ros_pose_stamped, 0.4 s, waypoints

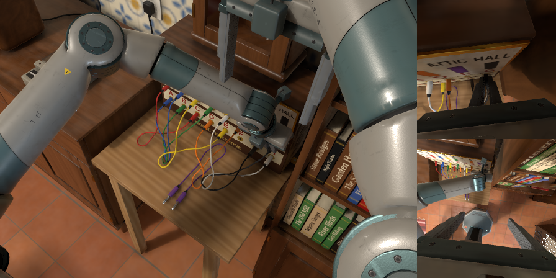R 530 -62 549, 0 0 -100, 6 -100 0, 128. L 756 -7 138, 44 -4 -90, 6 -100 7, 11. Base. Camera 183 -230 917, 48 38 -79, 64 -77 3
right_pose: {position: {x: 0.5302, y: -0.0620, z: 0.5489}, orientation: {x: 1.000, y: 0.028, z: -0.001, w: 0.001}}
right_gripper: {position: 0.1280}
left_pose: {position: {x: 0.7559, y: -0.0072, z: 0.1380}, orientation: {x: 0.973, y: 0.036, z: 0.225, w: 0.028}}
left_gripper: {position: 0.0115}
base: {forward: 0.0000, left: 0.0000, turn_left: 0.000}

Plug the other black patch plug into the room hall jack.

right_pose: {position: {x: 0.5297, y: -0.0615, z: 0.5494}, orientation: {x: 1.000, y: 0.028, z: 0.000, w: 0.002}}
left_pose: {position: {x: 0.7574, y: -0.0053, z: 0.1387}, orientation: {x: 0.971, y: 0.036, z: 0.233, w: 0.028}}
left_gripper: {position: 0.0265}
base: {forward: 0.0003, left: 0.0000, turn_left: 0.000}
